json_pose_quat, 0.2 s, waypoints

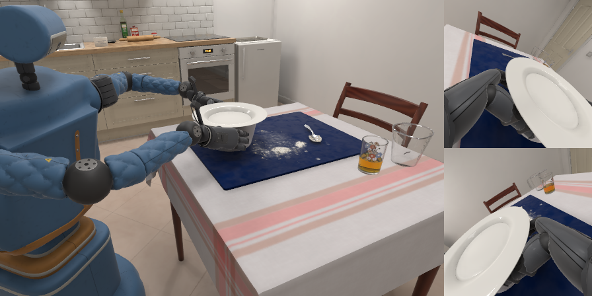R 571 341 77, -28 85 -46, 96 25 -11, 96, tips 15 -9 123, 29 109 122, 6 101 125, -17 99 121. L 493 487 75, 51 -74 -45, -79 -61 11, 96, tips 17 10 123, 30 -115 120, 6 -103 124, -17 -99 121. Camera 874 -521 481, -32 84 -44, 94 34 -2
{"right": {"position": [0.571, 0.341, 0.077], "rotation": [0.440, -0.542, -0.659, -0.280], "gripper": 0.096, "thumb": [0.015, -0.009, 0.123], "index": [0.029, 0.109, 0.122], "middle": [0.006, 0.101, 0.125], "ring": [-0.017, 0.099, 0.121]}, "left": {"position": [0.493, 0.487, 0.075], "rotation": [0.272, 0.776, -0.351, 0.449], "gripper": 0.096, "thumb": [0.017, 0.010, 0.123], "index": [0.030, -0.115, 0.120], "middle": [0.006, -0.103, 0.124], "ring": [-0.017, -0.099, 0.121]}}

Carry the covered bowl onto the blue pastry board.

{"right": {"position": [0.561, 0.349, 0.079], "rotation": [0.444, -0.533, -0.666, -0.275], "gripper": 0.084, "thumb": [0.017, -0.006, 0.124], "index": [0.029, 0.104, 0.124], "middle": [0.006, 0.102, 0.125], "ring": [-0.018, 0.099, 0.121]}, "left": {"position": [0.494, 0.478, 0.075], "rotation": [0.283, 0.770, -0.364, 0.441], "gripper": 0.087, "thumb": [0.017, 0.006, 0.124], "index": [0.029, -0.104, 0.124], "middle": [0.006, -0.101, 0.125], "ring": [-0.018, -0.099, 0.121]}}
